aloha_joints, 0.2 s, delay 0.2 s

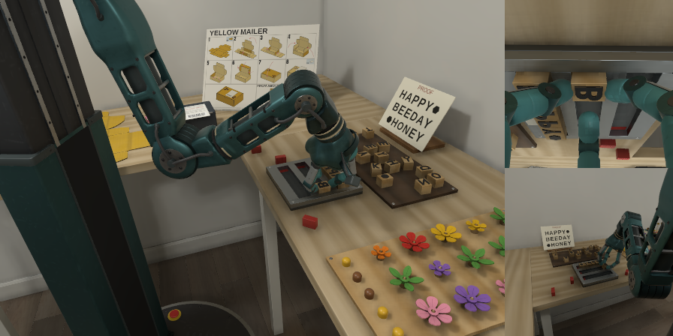R joints -2 7 114 14 -90 -162, 431 94 890, -17 37 -91, -98 4 19, 26, tips 0 -24 152, 20 12 152, -15 9 150. Torso joints 708. Base. Camera 434 -594 1317, -19 85 -49, 98 17 -9
[-0.031, 0.128, 1.990, 0.250, -1.563, -2.835, 0.18, 0.000, -0.024, 0.152, 0.020, 0.012, 0.152, -0.015, 0.009, 0.150, 0.708, 0.000, 0.000, 0.000]

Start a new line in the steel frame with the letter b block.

[-0.040, 0.131, 1.990, 0.237, -1.576, -2.828, 0.21, 0.000, -0.027, 0.152, 0.022, 0.013, 0.152, -0.018, 0.010, 0.150, 0.708, 0.000, 0.000, 0.000]
